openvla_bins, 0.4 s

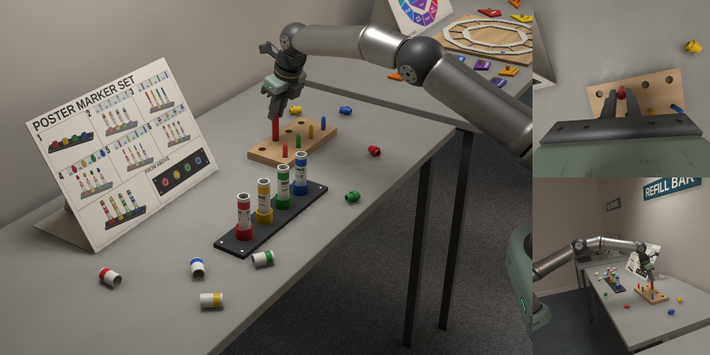R 24 -161 1922, -20 72 66, 67 -38 63, 17. Base. Camera 1712, -1 -86 -51

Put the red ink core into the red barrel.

126 97 97 128 123 125 0 128 128 128
